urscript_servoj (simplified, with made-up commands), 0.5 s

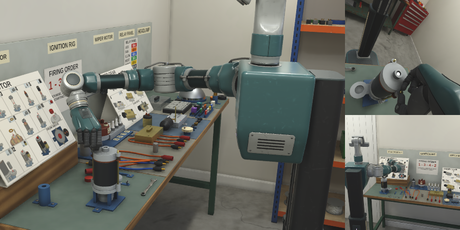R joints 79 37 -80 68 117 -98 -101, 543 -148 176, -1 0 -100, -69 73 0, 2, tips 17 32 106, 19 54 108, 6 43 74, -10 41 66, -21 39 59. Torso joints 790. Base. Camera 159 1017 656, 11 -95 -28, -99 -13 4
servoj([1.3775, 0.6491, -1.4006, 1.1928, 2.0400, -1.7062, -1.7548])
rq_move(250)
set_thumb([0.017, 0.032, 0.106])
set_index([0.019, 0.054, 0.108])
set_middle([0.006, 0.043, 0.074])
set_ring([-0.010, 0.041, 0.066])
set_little([-0.021, 0.039, 0.059])
set_torso([0.790])
set_base([0.000, 0.000, 0.0000])

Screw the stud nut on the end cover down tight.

servoj([1.3525, 0.7469, -1.3763, 1.3103, 2.0398, -1.5211, -1.4909])
rq_move(255)
set_thumb([0.018, 0.043, 0.102])
set_index([0.021, 0.045, 0.103])
set_middle([0.007, 0.044, 0.068])
set_ring([-0.010, 0.040, 0.061])
set_little([-0.020, 0.040, 0.055])
